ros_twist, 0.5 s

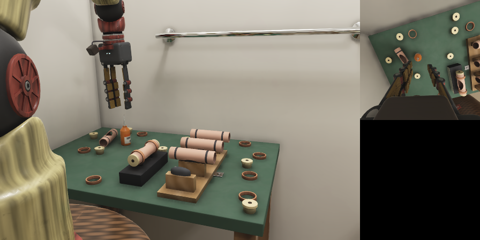R 721 -27 147, 2 -4 -100, -60 -80 2, 46. Camera -233 -183 336, 97 -3 -26, -4 -100 -2

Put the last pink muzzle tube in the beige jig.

twist: {linear: {x: 0.121, y: 0.091, z: -0.093}, angular: {x: 0.18, y: 0.41, z: 0.78}}
gripper: {position: 0.046}
